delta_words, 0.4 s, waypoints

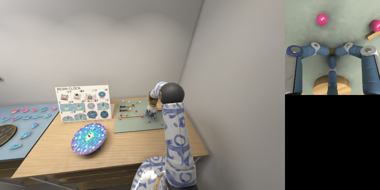R 83 693 538, 0 100 0, -44 0 90, 14, tips 0 -16 133, 13 7 133, -12 7 133. Base. Camera 705, 0 64 77, 100 0 0

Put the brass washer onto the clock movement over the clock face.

R left 55 up 48 near 26 ccw 5 close 14t500503498i495497497m505497497 B500500500
